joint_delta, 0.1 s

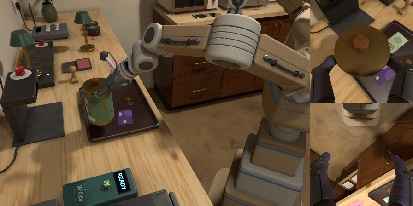R joints 131 -11 -89 88 -84 38 102, 284 15 172, 0 0 -100, 0 100 0, 126, tips 0 -74 146, 0 74 147. L joints -43 137 34 91 -36 -4 -129, 605 419 160, 72 6 -69, 8 -100 0, 77, tips 0 49 146, 0 -44 147. Torso joints 472. Camera 131 963 622, 36 -73 -58, -90 -44 0

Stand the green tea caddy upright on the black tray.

R500500501501500500501500 L440564519441529512517485t500467495i500548485
